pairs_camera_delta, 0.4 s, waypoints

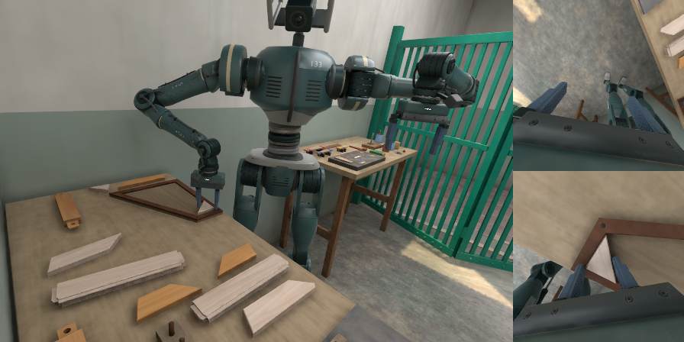R -175 119 941, -9 93 35, -100 -10 2, 51. L 421 -64 716, -9 93 35, -99 -11 5, 110. Base. Camera 487, 9 -93 -35

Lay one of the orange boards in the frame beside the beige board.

R: position x=+0 y=-1 z=+0 rotation rx=-0.1 ry=+0.0 rz=+0.0 grip=+11 | L: position x=+0 y=+0 z=+0 | base forward=+0 left=+0 turn_left=+0.0
